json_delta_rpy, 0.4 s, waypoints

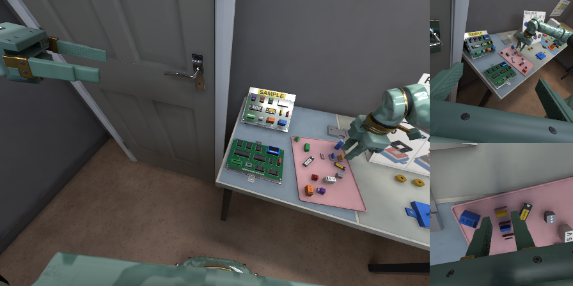R 517 -418 53, -1 0 -100, -100 9 1, 30. L 418 247 373, 38 -85 -37, -87 -46 16, 110. Base. Camera 152 7 514, 61 6 -79, 10 -100 0

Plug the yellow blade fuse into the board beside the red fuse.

{"right": {"position": {"x": -0.3, "y": 0.7, "z": -24.7}, "rotation": {"roll": -0.2, "pitch": -0.1, "yaw": 0.5}}, "left": {"position": {"x": -0.1, "y": -0.1, "z": 0.0}}, "base": {"forward": 0.0, "left": -0.1, "turn_left": 0.0}}
